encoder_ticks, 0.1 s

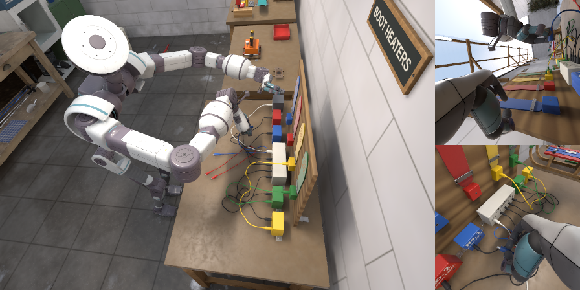R joints 112 22 -93 103 62 -92 168, 742 70 124, 28 46 -84, 24 -88 -40, 0, tips 25 43 133, 28 69 136, 9 56 79. L joints 89 49 -69 72 11 52 8, 915 215 252, 81 -59 -7, 45 68 -57, 11, tips 24 -36 133, 26 -80 136, 9 -54 93. Torso joints 444. Base. Camera 802 -835 1127, -17 60 -78, 98 14 -11
3320,2302,988,3215,2749,997,3957,0,25,43,133,28,69,136,9,56,79,3058,2610,1261,2868,2173,2638,2143,11,24,-36,133,26,-80,136,9,-54,93,444,0,0,2048

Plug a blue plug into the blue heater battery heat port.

3265,2273,1043,3171,2718,938,4002,0,27,56,127,30,57,129,9,56,79,3056,2611,1261,2866,2173,2640,2143,11,24,-36,133,26,-80,136,9,-55,93,444,0,0,2048
